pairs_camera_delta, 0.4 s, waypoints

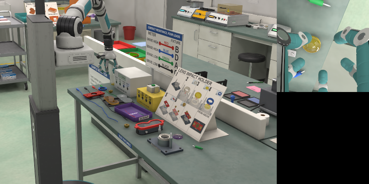R -206 -149 2806, -2 95 32, 14 -31 94, 68, tips 0 -42 147, 40 -13 146, 24 34 147, -25 34 147, -40 -13 147. Base. Camera 861, 2 -95 -32

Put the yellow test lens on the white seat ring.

position x=+6 y=+28 z=+16 rotation rx=+0.4 ry=-1.7 rz=-0.5 grip=-1 thumb thumb_x=+0 thumb_y=+0 thumb_z=+0 index index_x=+0 index_y=+0 index_z=+0 middle middle_x=+0 middle_y=+0 middle_z=-1 ring ring_x=+0 ring_y=+0 ring_z=+0 little little_x=+0 little_y=+0 little_z=+0 | base forward=+0 left=+0 turn_left=+0.0
